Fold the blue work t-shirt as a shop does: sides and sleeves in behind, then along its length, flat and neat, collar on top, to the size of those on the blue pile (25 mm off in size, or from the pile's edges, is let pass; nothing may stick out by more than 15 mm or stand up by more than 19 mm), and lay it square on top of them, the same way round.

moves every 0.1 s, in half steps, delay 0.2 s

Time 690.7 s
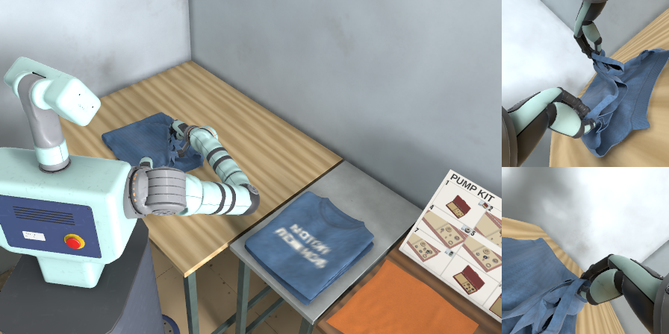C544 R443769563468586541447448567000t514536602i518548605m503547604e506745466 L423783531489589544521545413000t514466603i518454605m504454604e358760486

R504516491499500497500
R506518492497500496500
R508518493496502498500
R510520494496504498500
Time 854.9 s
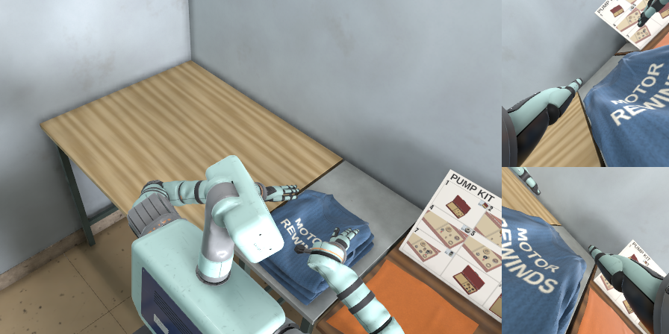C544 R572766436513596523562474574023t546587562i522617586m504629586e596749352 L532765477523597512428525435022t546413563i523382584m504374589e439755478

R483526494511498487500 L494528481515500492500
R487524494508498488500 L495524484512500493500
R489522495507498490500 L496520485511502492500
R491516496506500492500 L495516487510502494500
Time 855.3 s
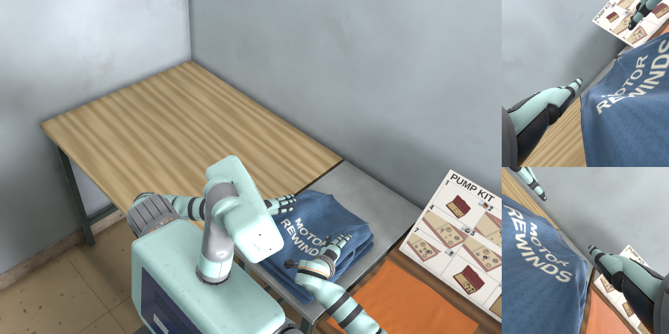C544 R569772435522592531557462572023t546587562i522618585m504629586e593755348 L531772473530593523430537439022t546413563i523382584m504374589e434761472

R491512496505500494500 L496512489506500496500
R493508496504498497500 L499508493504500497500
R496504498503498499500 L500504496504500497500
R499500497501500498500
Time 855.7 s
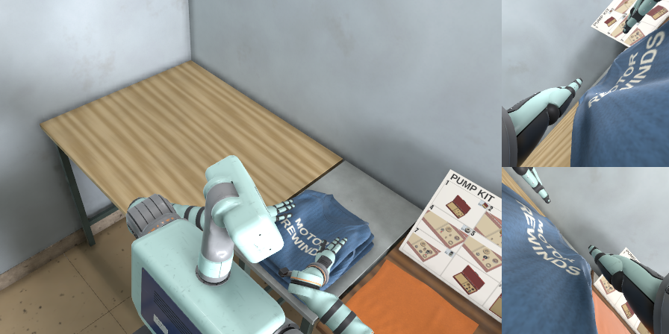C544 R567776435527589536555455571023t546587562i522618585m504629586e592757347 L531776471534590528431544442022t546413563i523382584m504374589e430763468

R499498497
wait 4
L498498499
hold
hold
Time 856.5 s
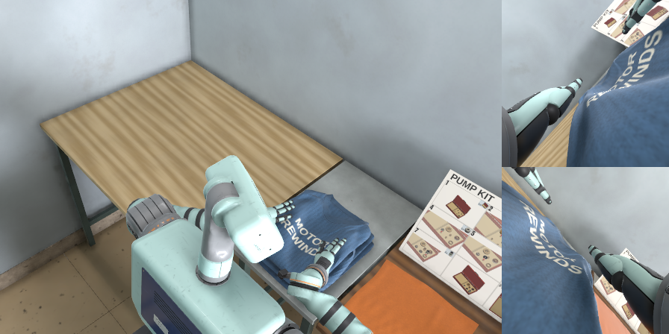C544 R567777435528589536554455571023t546587562i522618584m504629586e591757346 L531777471535589529431545443022t546413563i523382584m504374589e430764467

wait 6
R499500497 L499500497
R499506497 L499504497
R501508498 L498508499
R501508498i500500499 L499508497
R498508499 L499508497
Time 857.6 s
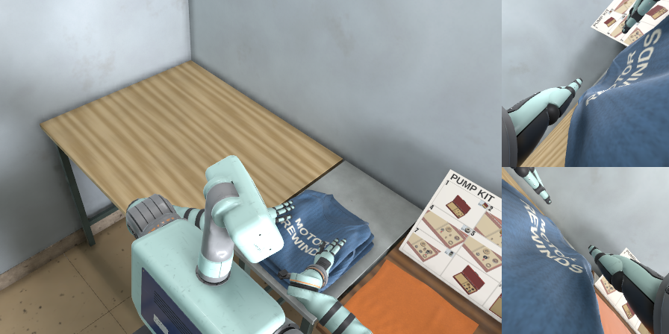C544 R567778435528589536554455571024t546587562i522618584m504629586e591757346 L531778471535589529431545443022t546413563i523382584m504374589e429764467

R498508499 L500508500
R499508497i500503496 L500508500
R499508497e503494499 L499508497
R499508497 L499508497
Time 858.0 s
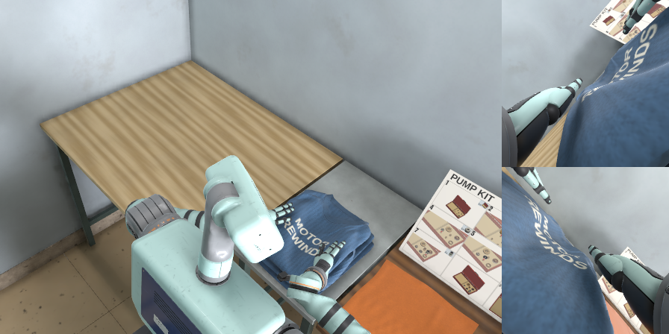C544 R567780435528589536554455571023t546587562i522617586m504629586e591758346 L531780471535589529431545443022t546413563i523382584m504374589e429764467

R499508497 L499508497
R501510498 L499508497
R500508500 L498508499
R498508499 L498508499
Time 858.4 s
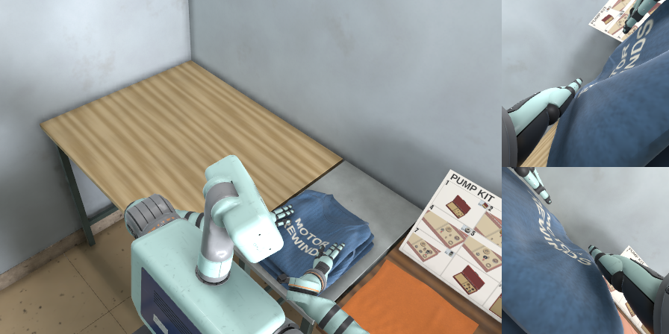C544 R567783435528589536554455571023t546587562i522618585m504629586e591758345 L531783471535589529431545443022t546413563i523382584m504374589e428764466

R499508497 L499508497
R499508497 L501508498e502498505
R499508497 L500508500
R498508499 L498508499
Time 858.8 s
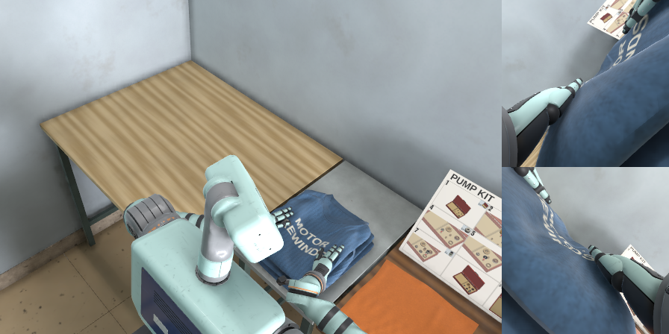C544 R567785435528589536554455571023t546587562i522618585m504629586e591758345 L531785471535589529431545443022t546413563i523382584m504374589e428765465

R498508499 L499508497
R499508497 L499508497
R501508498 L499508497i500498497
R500508500 L501508498m500501500
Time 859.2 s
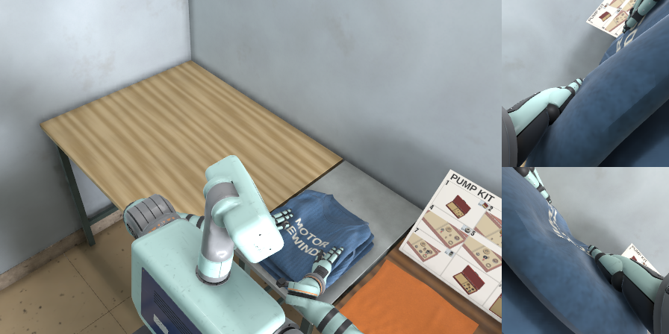C544 R567788435528589536554455571023t546587562i522618584m504629586e590759345 L531788471535589529431545443022t546413563i523382584m504374589e427765465

R498508499i501502497e503496504 L500508500m500497496
R499508497i501503496 L498508499m500496495
R501508498 L499510497m500495493
R499510497i500501498 L499510497m500499497
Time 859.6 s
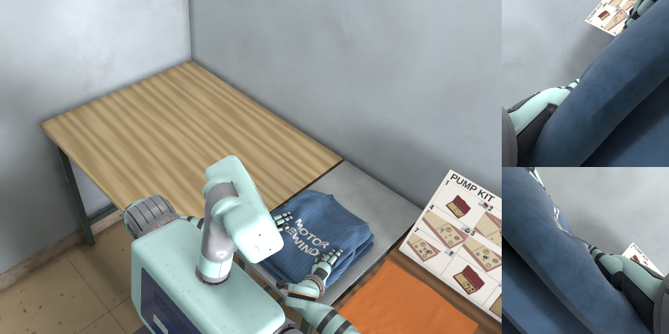C544 R567790435528589536554454571024t546587562i522618584m504629586e590759345 L531790471535589529431545443022t546413563i522382584m504375590e427765465

R498510499i500501497 L498510499i500497496m500499496
R500508500t501500500i501501497 L500510500t501500500i500499498m500499496
Ri501501496 Li500499497m499498494
Ri501501496 Li500499497
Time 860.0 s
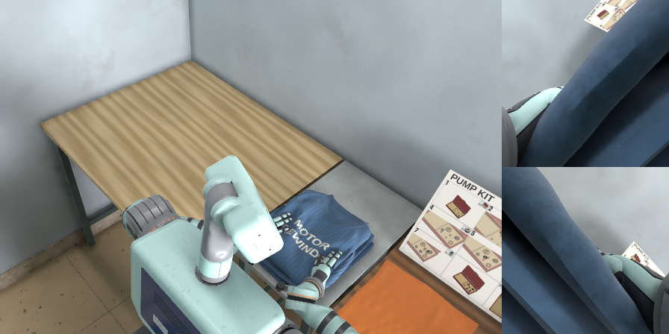C544 R567793435528589536554454571024t546587562i522619583m504629585e590759345 L531792471535589529432545443023t546412562i522381584m504372587e427765464

Ri501502494 Lt501501500i500498496m499497496
Ri500501496 Li500498496m500500502
Rm500498502 Lt501501501i500497494m500502504
Rt499500500i500499503 Li500498495m500503505
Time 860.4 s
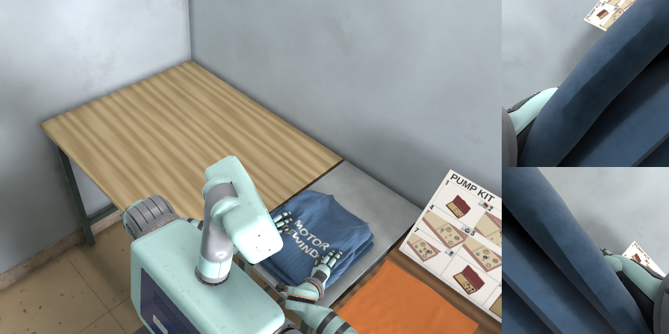C544 R567793435528589536554454571026t547587562i523622578m504630584e590759345 L531793471535589529432545443025t546412562i523380582m503369580e427766464

Ri500499504m500498503 Li500498494m500502504
Li500497492m501502504
Ri500498503
Rm500497503 Li500501501
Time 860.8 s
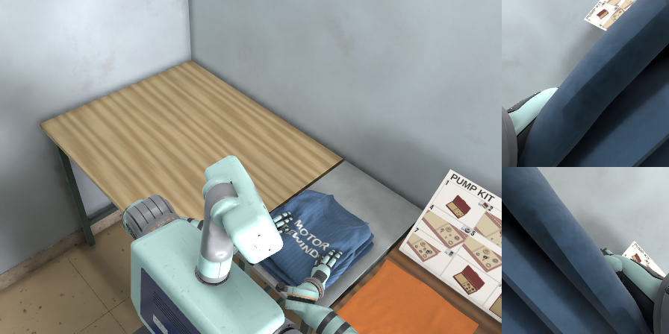C544 R567793435528589536554454571026t546587562i523622578m504630584e590759345 L531793471535589529432545443026t547413562i523378580m503370584e427766464

Rt500500501i500499502m500498502 Lt500501501i500502505m500502502
Rm500498502 Li500503506m500502502
Ri499499502 Li500502504m500502502
Lt501501501
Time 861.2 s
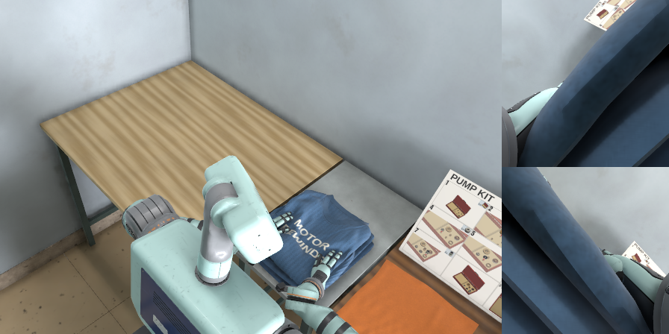C544 R567793435528589536554454571025t547587562i523621580m504629586e590759345 L531793471535589529432545443026t547413562i523378578m504371585e427766464

Rt501500500 Lm500502502
Li500501501
R499504497 L498504499i500501501
L498506499i500501501
R500504500t499500501 L499508497
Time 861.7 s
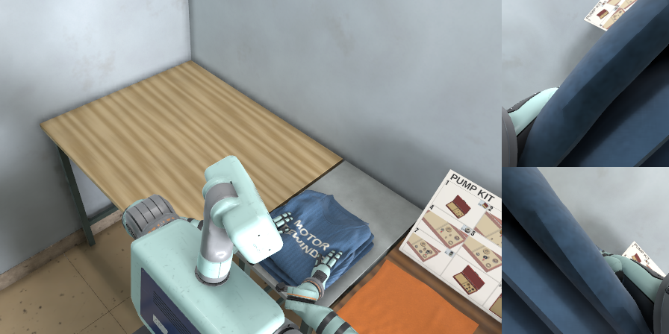C544 R567793435528589537554454571025t548587562i522621581m503629586e590759344 L531793471535589529432545443025t547413562i523379581m504371585e427765464

R500506500
L498506499
Ri500498502 Li499500501m500503503
Rt501500500m501497503 L498508499
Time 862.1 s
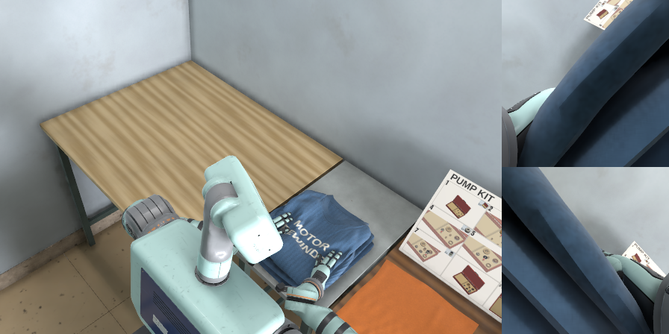C544 R567793435528589537554454571025t547587563i522621581m503629585e590760344 L531793471535589529432545443025t546413562i523380581m504371585e427766464

R501506498 Li499501502
hold
Rt498500501i500498502 Lm500503504
Rt497501501
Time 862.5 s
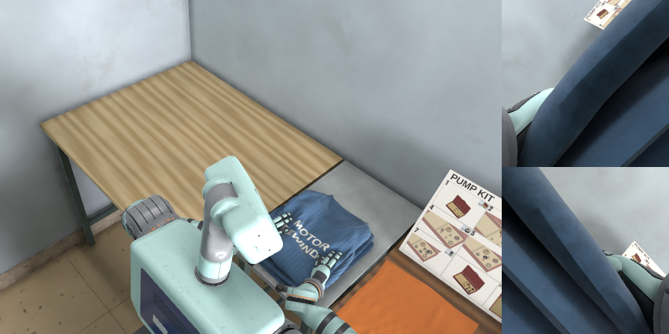C544 R567794435528589537554454570025t548587562i522621581m504629585e590759344 L531793471535589529432545443025t546413562i522379581m504371585e427766464

L500508500i500501501
R500506500t500500501m500496504 Lm500504504
Rt500499501i500498503
Lt500501501i500501500m500504504
Rt501499500
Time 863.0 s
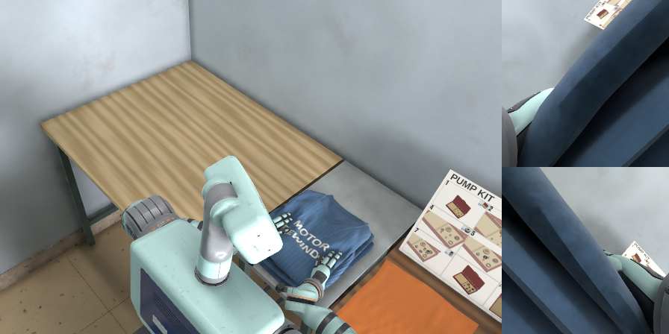C544 R567794435528589537554454570025t546588562i522621581m503629585e590760345 L531793471535589529432546443025t547413562i522379581m504371585e427766464

Rt499500500 L498508499t499501501
hold
Rt498501500 Lt498500502m499504505
Rt499500500m501496504 Lt497500502
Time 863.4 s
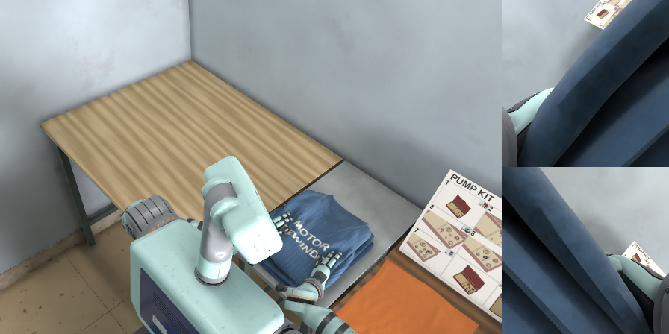C544 R567794435528589537554454570025t547587562i522621581m503629585e590760344 L531793471535589529432546443025t545412562i522380581m504371585e427766464

Rt501499500i500497502 Lt496500502
Rt502498500m500496505 Lt498500501i500501501
Rt503498501 Lt498500501
R500504500t502499501 L498506499i500501502
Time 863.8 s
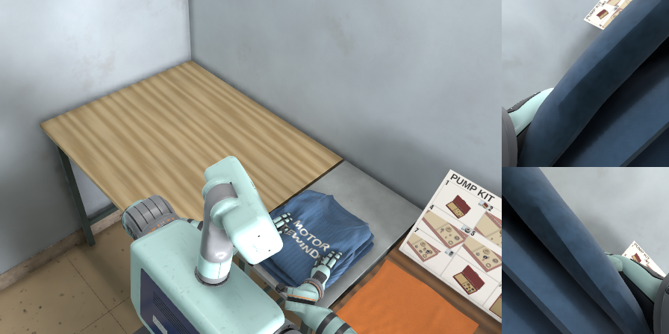C544 R567794435528589537554454570024t544588562i523620581m504629585e590760344 L531793471535589529432546443024t542412563i522380581m503371585e427766463

R498500499t501500501i500498503 L498502499
R498494499 L500496500m501505505
R500486500t502500500 L500488500
R500478500 L498480499
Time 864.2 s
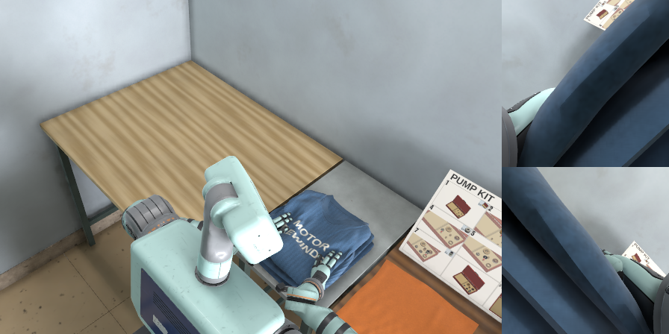C544 R567793435528589537554454571024t546587563i523620581m504628586e590760344 L531793471535589529432545443023t542412563i522380582m503371586e427766463

R498470499m500499502 L498472499i501499500m500502502
R499466497i500501499m500501500 L499466497m500501500
R499466497t499500500i500502498m500502497e507490508 L499464497502500501500t503500499i500499499m500497497
R500466500 L501466498t504500499m500496496
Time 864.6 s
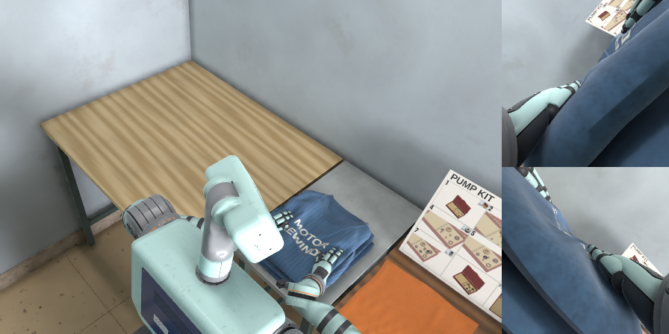C544 R567787435527589536554455571023t548587562i523619584m504626589e590759345 L531787471535589529431545443022t541412563i523380582m504375590e427765464

R500466500499500502500m500500499 L500468500t504500499i500500499e509492513
R500470500m500503496 L501472498t503501500
R498476499 L499476497
R499482497 L499480497i500501500
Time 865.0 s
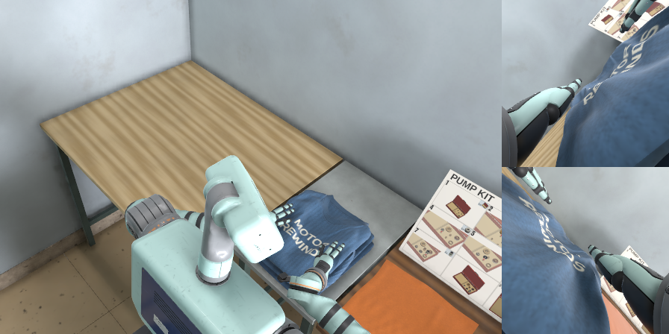C544 R567780435527590536554455571023t547587562i523620582m504625591e591758346 L531781471534589529431545443023t546412563i522381584m504372586e429764466

R499488497 L500488500i500501500
L500494500i500497496
Rm500499500 L499496497
Rm500503496
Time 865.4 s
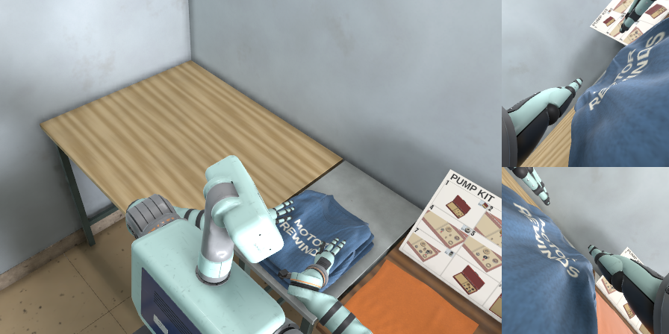C544 R567778435527590536554455571023t547587562i523620582m504626589e591758346 L531778471534589529431545443022t547413563i522384587m504371586e429764467

Rm500503496
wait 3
Li500501500
Li500498497
hold
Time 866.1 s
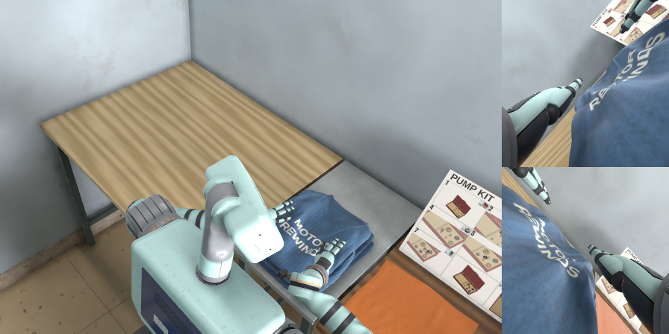C544 R567778435527589536554455571023t547587562i523620582m504626589e591758346 L531778471534589529431545443024t547413563i522382585m504371586e430764467

Rm500499500
Rm500503496
Rm500503496
hold
hold
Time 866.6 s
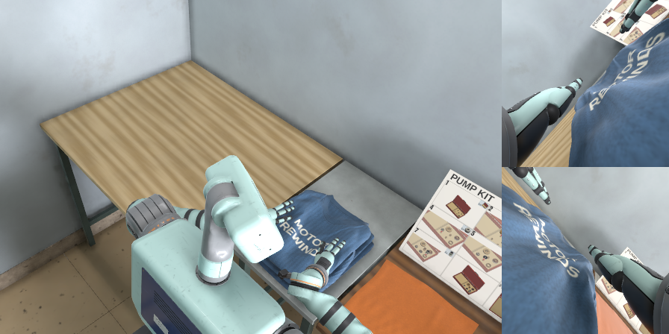C544 R567778435527589536554455571023t547587562i523620582m504626590e591758346 L531778471534589529431545443023t547413563i522382585m504371586e430764467

R501494498498500499500 L500496500499500502500
R503492499497500501500 L500494500
R503490499498502504500 L501488503496500503500
R504484500497502505500 L502484505494500504500
R506480501495500506500 L501480507493500505500
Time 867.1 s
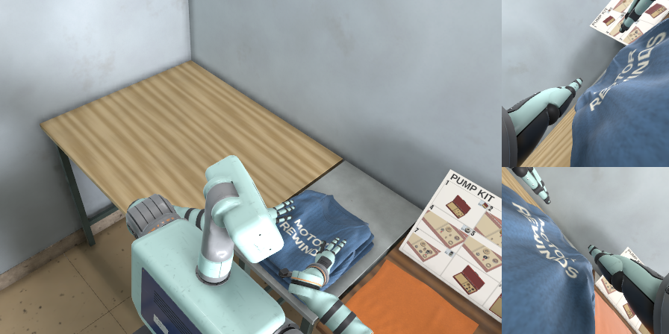C544 R568777435526590534555457571023t547587562i523620582m504626589e591757347 L531778472533590528431544443023t547413563i522382585m504371586e430764467

R508476502494502508500e509486509 L502474510491500505500
R511470501493502510500m500499500 L503470513490498506500
R513468502492502512500m500503496 L504468515488498507500
R516466503489502513500m500503496 L505466516485498508500
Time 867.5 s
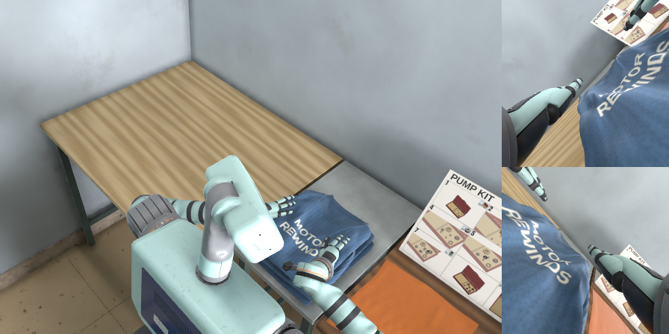C544 R569772436520593530559464573023t547587562i523620582m504626590e593755348 L532773474529593522429536439023t547413563i522382585m504371586e434762471

R517462506488502514500 L506462519484498510500e532474531
R517458506488504514500 L507458521483500512500
R519458507488504516500 L506456523483500512500
R521456508487504518500 L506456523480498513500
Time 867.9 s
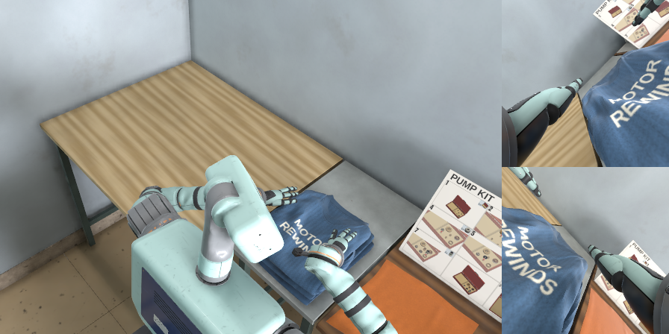C544 R573766437512597522563476574023t547587562i523620582m504626589e594752351 L533766478523597511428525435023t547413563i522382585m504371586e438758475

R521456508487504518500 L508456524480498513500
R522456509487504518500 L509456527480498513500
R522458509487504518500 L509456527479498512500
R522458509486504520500m500499500 L509458527479496512500
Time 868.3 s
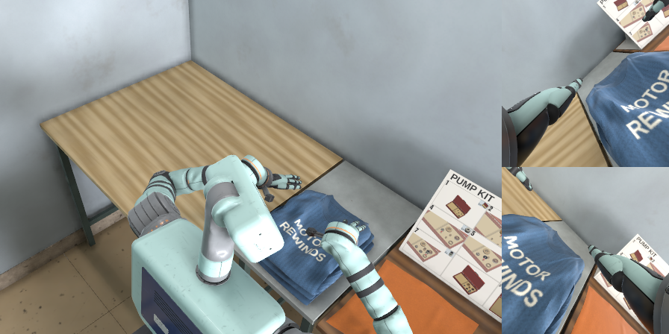C544 R577757439499599512567492574023t547587562i523620582m504626589e596747357 L534757483513599497427508432023t547413563i522382585m504371586e445750483

R523458511488506521500m500503496 L509460527477494511500
R523460511490506520500m500503496 L508460529478494509500
R523462511490506520500 L508462529479494510500
R523464511490506520500 L509464527480494508500
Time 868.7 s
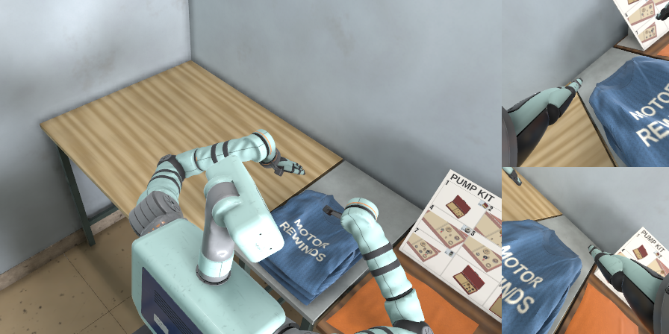C544 R582747442481598501570513571023t547587562i523620582m504625590e599735363 L537748490504597478430487430023t547413563i522382585m504371586e452736490

R522466511491506518500 L509466527480494508500
R519468512492506516500 L508468524482494509500e530472506
R519470512492506516500 L507470521483494507500
R519474512492506516500 L507474521486496506500
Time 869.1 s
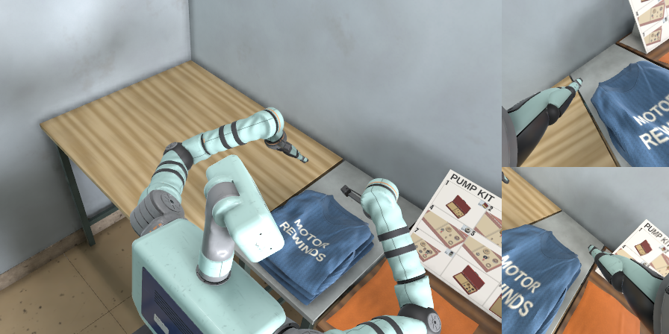C544 R586741444469595495570527566023t547587562i523620582m504626589e601728366 L538741496499593464434473430023t547413563i522382585m504371586e456729492

R517478511494504513500 L506476519487496505500
R514482507495504511500 L505480516488496505500
R511482505496504509500 L506482514491496505500
R509484504496504507500 L505484512492498503500
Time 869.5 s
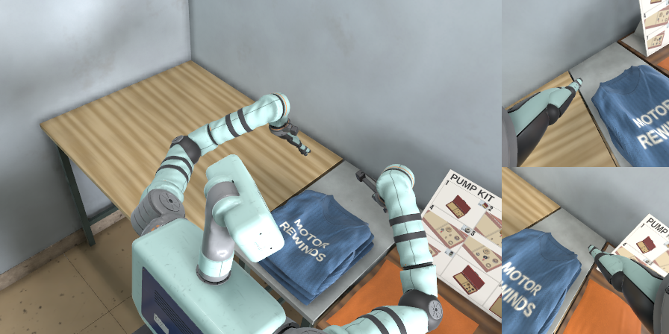C544 R590736447458590491569539562023t547587562i523620582m504626589e600721370 L540736501496588453438461432023t547413563i522382585m504371586e461723493

R507488504496502507500 L503488508494498504500
R506492501m500499500 L500490504496498503500
R503494499499502502500m500503496 L499492502
R501494498m500503496 L500494500500500500500
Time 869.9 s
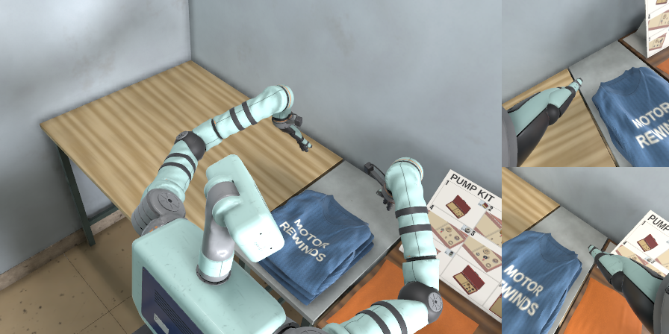C544 R592734449452587488567545559023t547587562i523620582m504626589e600717372 L541734503494585448441455434023t547413563i522382585m504371586e464719494

hold
hold
R499498497
hold
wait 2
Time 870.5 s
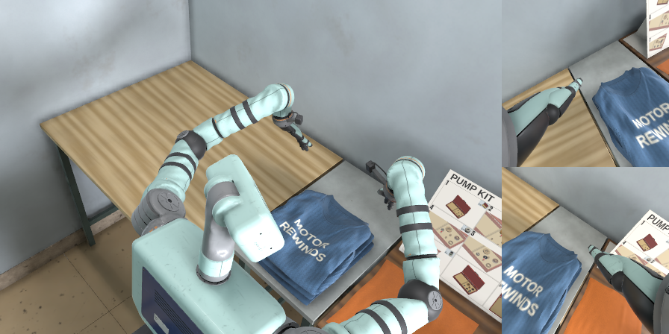C544 R593733449451587489567545558023t547587562i523620582m504626589e599716372 L541733504494585447441454434023t547413563i522382585m504371586e465718494

hold
R497498496 L498498495
R497498496503498499500 L497500492501500498500
R497500496504498497500 L496500489504500497500
R494502495504498495500 L495502487506502496500
R492504494507498495500m500499500 L493506483508502497500
R492506494507498495500m500503496 L492508480511502496500
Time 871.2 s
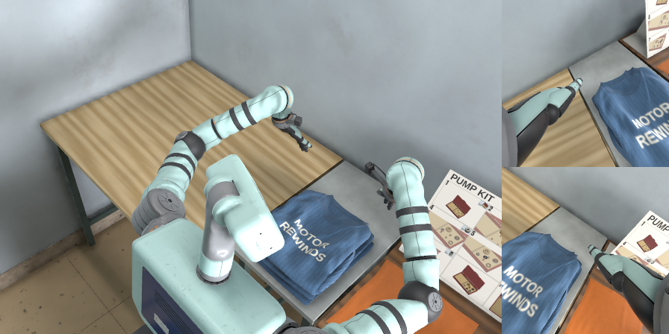C544 R592734449452587489567544559023t547587562i523620582m504626589e600717372 L541734503494586448440456433023t547413563i522382585m504371586e464719494

R491510496508498493500m500503496 L491510478512504495500
R489514495509498491500 L488514474512504493500
R487516494510496489500e495538493 L486516473514504494500e482534496
R486518493512496488500 L487518471517504493500
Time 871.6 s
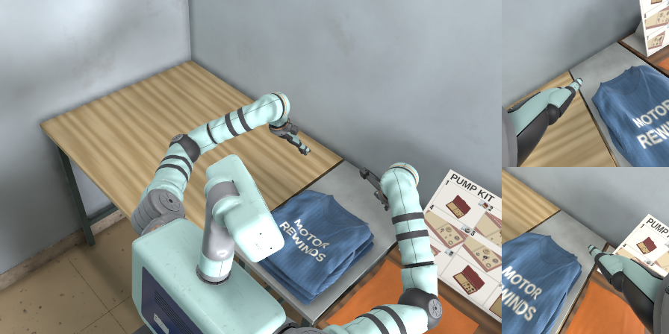C544 R591736449457590494568537563023t547587562i523620582m504626590e600721370 L539737499496590456437463431023t547413563i522382585m504371586e460722493

R486520493512496488500 L488524470517504493500
R484522492512496488500 L486526469518504491500
R482526491513496486500 L485528468520506492500
R481530493513494486500 L484530465520506492500
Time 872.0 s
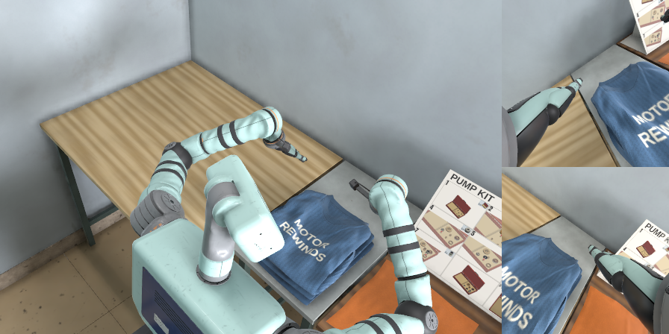C544 R588741448466594502569524568023t547587562i523620582m504626589e599732366 L536743493502595469433478429023t547413563i522382585m504371586e453732492

R483532494515494487500m500499500 L485532466521506490500
R484532492516496486500m500503496 L486534469522506491500e478552476
R482534491516498486500m500503496 L486536469521504490500e478554472
R480536490515498487500 L484538470521502490500e473554469
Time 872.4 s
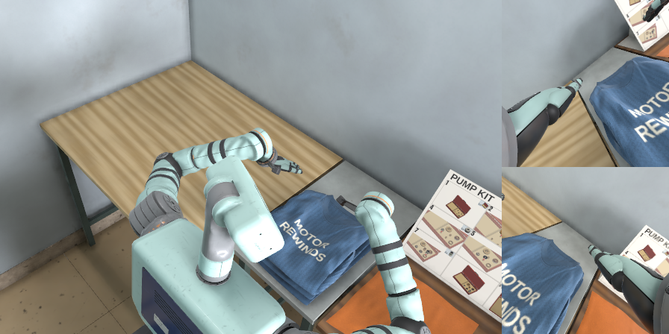C544 R585748447475596510569510572023t547587562i523620582m504626590e597739363 L534749487507598483429493430023t547413563i522382585m504371586e448738489

R481536493515498487500 L486540471521500488500
R481538493515502487500 L487540471521500488500
R482540491517504488500 L486540473519500489500
R484540492516502490500 L486540475519500489500
